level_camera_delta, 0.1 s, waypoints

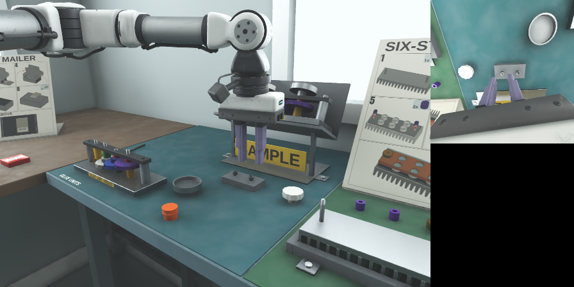R 60 206 557, 0 100 1, -86 0 51, 24. Base. Camera 269, -1 30 95, 100 4 0

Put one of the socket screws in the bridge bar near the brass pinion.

R500502500 B500500500
